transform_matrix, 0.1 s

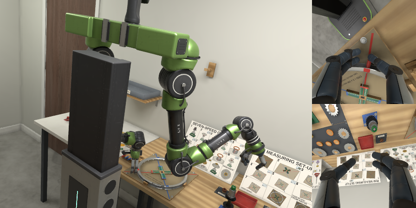R 455 -516 325, 37 -4 -93, 10 99 0, 38, tips 0 -28 145, 12 27 147, -12 27 147. L 332 110 20, -12 -12 -98, 69 70 -17, 17, tips 0 18 145, 12 -16 146, -12 -17 147. Base. Camera -752 -694 914, 79 52 -31, 59 -80 16
right matrix: -0.923 0.103 0.372 0.455 0.096 0.995 -0.038 -0.516 -0.374 0.001 -0.928 0.325; gripper: 0.038; thumb: 0.000 -0.028 0.145; index: 0.012 0.027 0.147; middle: -0.012 0.027 0.147
left matrix: -0.714 0.690 -0.122 0.332 0.701 0.703 -0.123 0.110 0.001 -0.173 -0.985 0.020; gripper: 0.017; thumb: 0.000 0.018 0.145; index: 0.012 -0.016 0.146; middle: -0.012 -0.017 0.147
base: 0.000 0.000 0.000

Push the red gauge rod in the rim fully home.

right matrix: -0.923 0.103 0.372 0.455 0.096 0.995 -0.037 -0.516 -0.374 0.002 -0.928 0.325; gripper: 0.039
left matrix: -0.712 0.691 -0.125 0.329 0.702 0.701 -0.126 0.107 0.001 -0.177 -0.984 0.019; gripper: 0.018; thumb: 0.000 0.018 0.146; middle: -0.012 -0.017 0.146
